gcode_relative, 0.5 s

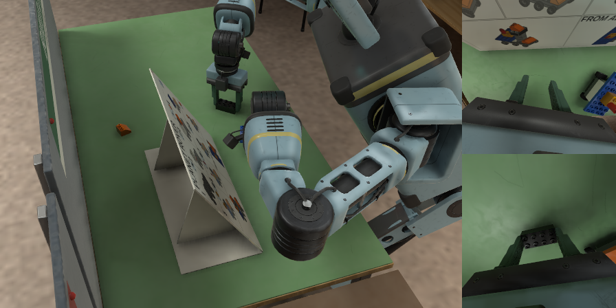R 424 -220 20, -1 0 -100, -88 48 1, 62. L 357 157 93, -1 -1 -100, -1 -100 1, 41. Base. Camera 495 1019 981, -5 -73 -69, -100 6 1

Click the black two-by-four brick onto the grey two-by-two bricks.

T1 G91 G1 X-29.7 Y21.4 Z58.8 A0.1 B-0.1 C6.9 S52.5
